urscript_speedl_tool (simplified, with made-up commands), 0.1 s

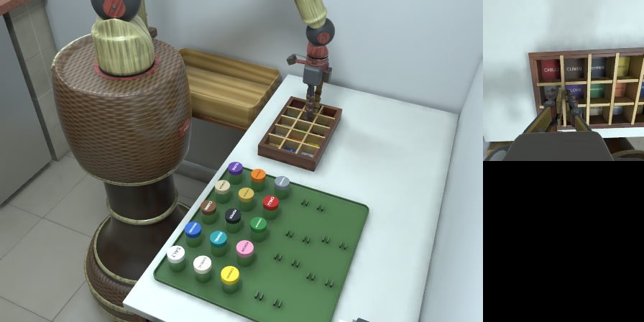R 230 912 1274, 0 100 0, -42 0 -91, 5. Camera 1702, 0 66 75, 100 0 0

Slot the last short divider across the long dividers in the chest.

speedl(in_tool([-0.003, 0.002, 0.002, 0.01, -0.02, 0.00]), a=5)
rq_move(211)
